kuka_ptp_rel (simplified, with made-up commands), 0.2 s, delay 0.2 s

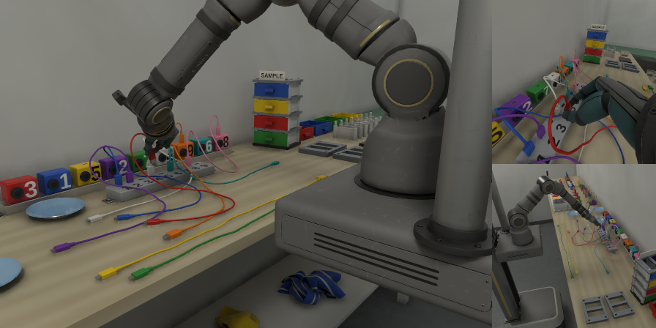R joints -12 45 14 95 95 -59 3, 596 69 100, 65 -1 -76, 6 -100 5, 4, tips 13 27 104, 14 51 105, 5 38 52. Torso joints 536. Base. Camera -169 653 326, 62 -74 -26, -76 -65 0

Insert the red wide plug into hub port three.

PTP_REL {A1 -0.05, A2 1.40, A3 -0.14, A4 -1.71, A5 -0.06, A6 0.11, A7 -0.41}
GRIP(0.0)
